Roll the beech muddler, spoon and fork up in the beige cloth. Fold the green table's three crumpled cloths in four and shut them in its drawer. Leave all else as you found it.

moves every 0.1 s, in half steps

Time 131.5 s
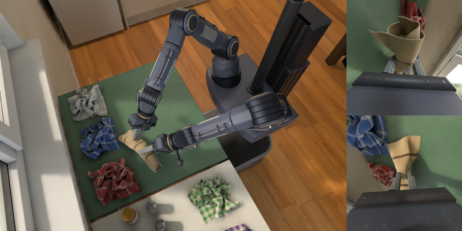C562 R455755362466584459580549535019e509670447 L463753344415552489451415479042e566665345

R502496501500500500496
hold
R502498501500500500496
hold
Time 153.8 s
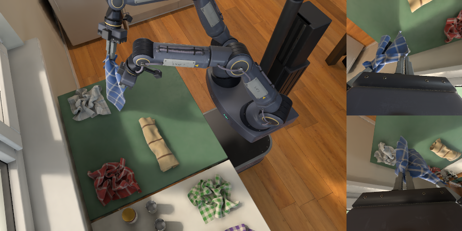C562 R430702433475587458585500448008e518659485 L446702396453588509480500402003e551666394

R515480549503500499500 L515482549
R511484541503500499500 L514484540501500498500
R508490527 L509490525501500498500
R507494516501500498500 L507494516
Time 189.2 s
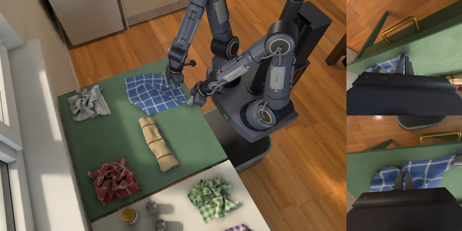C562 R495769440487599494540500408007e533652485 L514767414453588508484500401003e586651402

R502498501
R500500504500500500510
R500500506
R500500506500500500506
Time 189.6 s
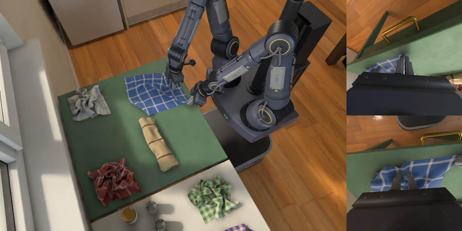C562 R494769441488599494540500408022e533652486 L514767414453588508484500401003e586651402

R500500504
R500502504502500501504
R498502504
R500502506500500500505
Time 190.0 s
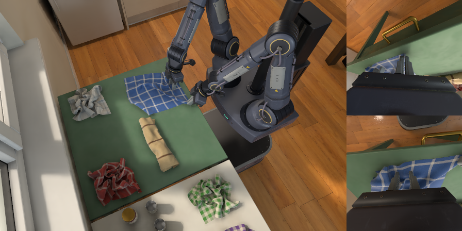C562 R494770442487599495540500408026e533652485 L514767414453588508484500401003e586651402

R500502506
R500500506500500500506
R500500506
R500500506
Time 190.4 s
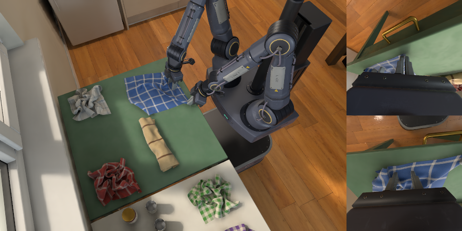C562 R493770443487599494540500408036e533653486 L514767414453588508484500401003e586651402

R500500506
hold
R501500503
hold
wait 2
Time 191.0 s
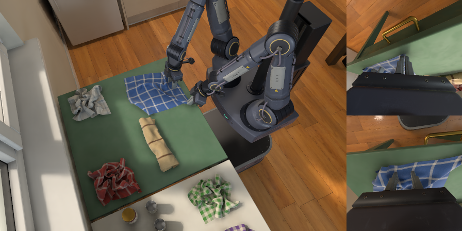C562 R493770444487599494540500408036e533652487 L514767414453588508484500401003e586651402

R502496501
R501492503
R500484500
R500474500
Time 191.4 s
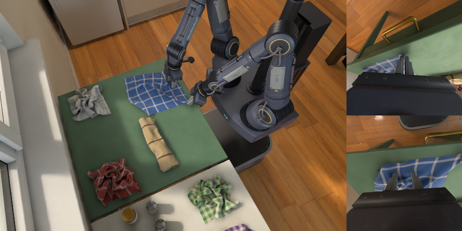C562 R493768444487599495540500408037e535652488 L514767414453588508484500401003e586651402

R501470503
R500470506
R499472508499498502500
R499476508499496502500
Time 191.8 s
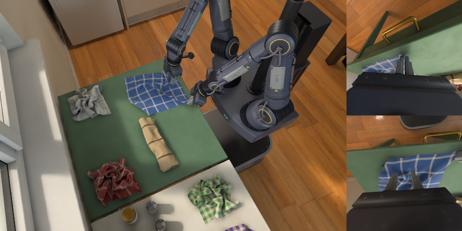C562 R492762446487599494541500409037e539652492 L514767414453588508484500401003e586651402

R497480512499492502500
R497482514498486504500
R497482518498482504500
R496484520497478503500
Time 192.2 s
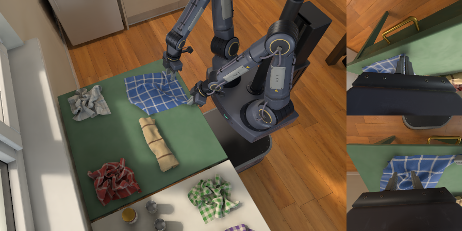C562 R491758449486599492549500413037e544652497 L514767414453588508484500401003e586651402

R495486522496476505500
R495488524495472507500
R494490526497468507500
R494492526497468507496
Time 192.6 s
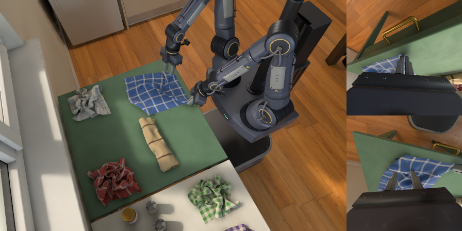C562 R489756455484597485569500427037e549652501 L514767414453588508484500401003e586651402

R495494524496470505500
R496496520496474505500
R497498514498482504506
R499498508499490502500
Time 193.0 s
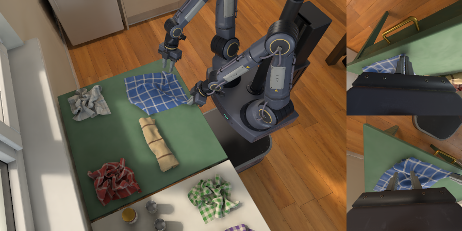C562 R488755458484597480579500439033e552652502 L514767414453588508484500401003e586651402

R499498502499496502500
R502498501
hold
hold
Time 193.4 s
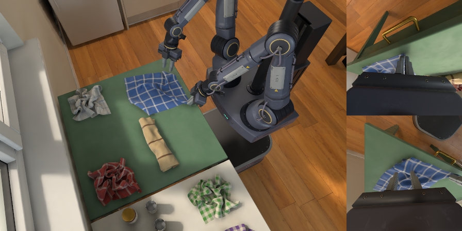C562 R488755459484596479580500440033e552653503 L514767414453588508484500401003e586651402

R502500501503496499500
R503502503505492498490
R505506504510486496500
R508510507514480493479
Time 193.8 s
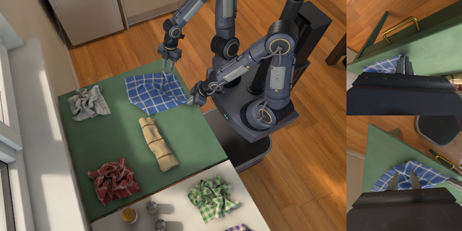C562 R489756460488598483585501447023e551652502 L514767414453588508484500401003e586651402

R509512510517474490500
R508514512519472490491
R509518510519472490500
R508518507516476492495
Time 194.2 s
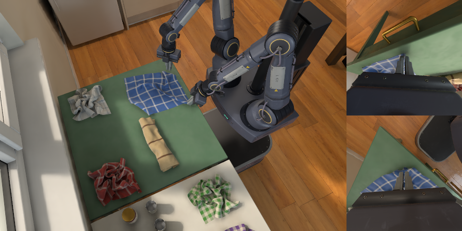C562 R490759462496600493593501463004e544652498 L514767414453588508484500401003e586651402

R506520507514482493500
R506518507509488495500
R505520504
R504520500502498501500
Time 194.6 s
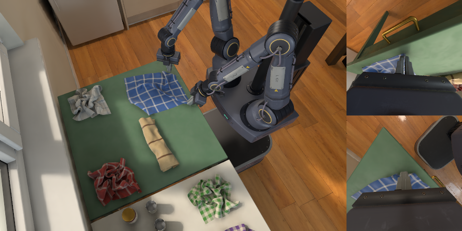C562 R491764463501600500596500472000e539652494 L514767414453588508484500401003e586651402

R503520499
R501518498
R501516498
R503512499
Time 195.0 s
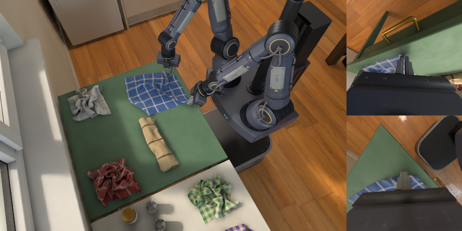C562 R490768463500600501596500472000e536653492 L514767414453588508484500401003e586651402

R503506499
R503504499
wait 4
R503500499
hold
R503500499
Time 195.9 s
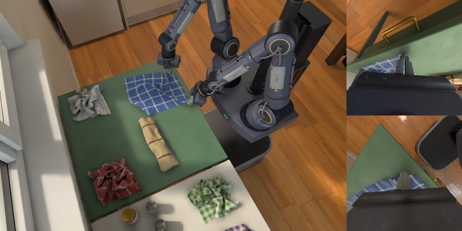C562 R490770463500600500596500472000e535653491 L514767414453588508484500401003e586651402

R502500501
R501502503
R501500507
R503500514
R502500520
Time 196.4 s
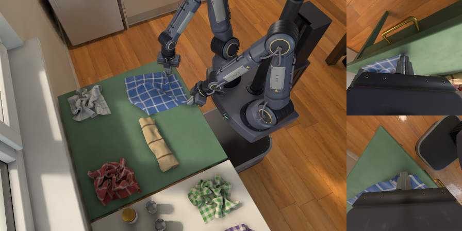C562 R490770465500600500596500472000e535653492 L514767414453588508484500401003e586651402

R502500522
R502500522
R503500525
R503500525
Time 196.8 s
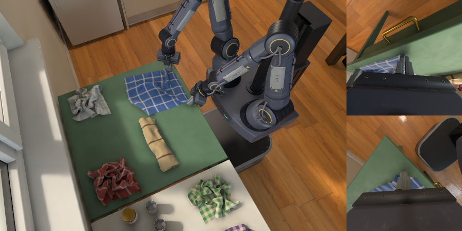C562 R490770469500600500596500472000e537653494 L514767414453588508484500401003e586651402

R502500520
R502500516
R502500512
hold
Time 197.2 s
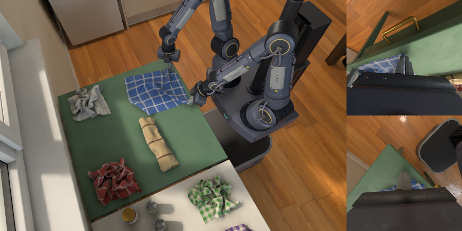C562 R491770473500600500596500472000e538653495 L514767414453588508484500401003e586651402

hold
hold
R500496500
R500492500497502501514
R501488498495502502508
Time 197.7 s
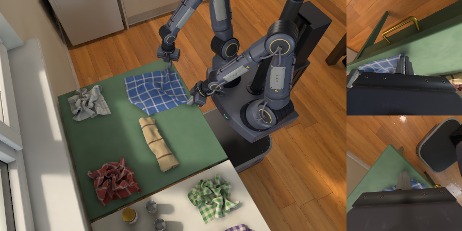C562 R490769473500600499596500471000e539653495 L514767414453588508484500401003e586651402

R503484497492504503512
R502482496488506504500
R500480494485508505504
R497480492482508508500
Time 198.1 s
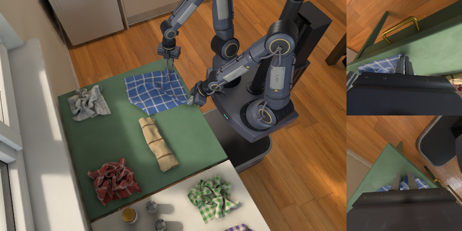C562 R490765472496599490594500467018e544652498 L514767414453588508484500401003e586651402

R497480490479510509506
R498482488477512510500
R497486486477512510506
R496490488479510509500
